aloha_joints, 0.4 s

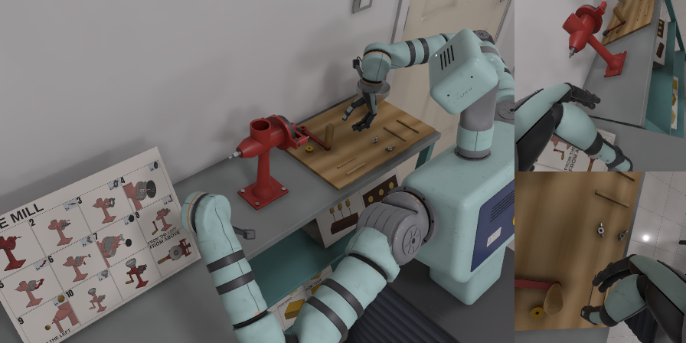R joints 97 67 -75 113 -103 95 -17, 481 -128 948, 31 62 -73, -50 -54 -67, 31, tips 13 17 104, 20 61 106, 5 61 105. L joints -11 67 54 119 140 -113 13, 336 446 984, 0 0 -100, -77 64 0, 81, tips 13 10 103, 18 -89 104, 3 -89 105. Torso joints 180. Base. Camera -236 818 1779, 58 -47 -67, -63 -77 0
[-0.187, 1.164, 0.945, 2.074, 2.437, -1.974, 0.220, 1.00, 0.013, 0.010, 0.103, 0.018, -0.089, 0.104, 0.003, -0.089, 0.105, 1.699, 1.177, -1.302, 1.968, -1.792, 1.660, -0.304, 0.39, 0.013, 0.017, 0.104, 0.020, 0.061, 0.106, 0.005, 0.061, 0.105, 0.180, 0.000, 0.000, 0.000]

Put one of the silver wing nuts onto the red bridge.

[-0.187, 1.164, 0.945, 2.074, 2.436, -1.974, 0.220, 1.00, 0.013, 0.010, 0.103, 0.018, -0.089, 0.104, 0.003, -0.089, 0.105, 1.743, 1.185, -1.433, 1.895, -1.816, 1.870, -0.306, 0.39, 0.013, 0.017, 0.104, 0.020, 0.061, 0.106, 0.005, 0.061, 0.105, 0.180, 0.000, 0.000, 0.000]
